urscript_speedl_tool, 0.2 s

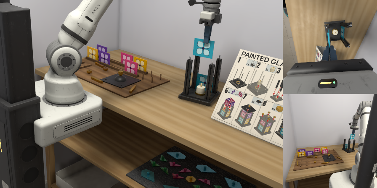R 291 347 1423, 0 100 0, 49 0 87, 3. Base. Camera 626, 2 39 92, 100 -6 0

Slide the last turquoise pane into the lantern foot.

speedl(in_tool([0.002, -0.024, 0.053, 0.00, 0.00, 0.00]), a=5)
rq_move(255)
set_base([0.000, 0.000, 0.00])
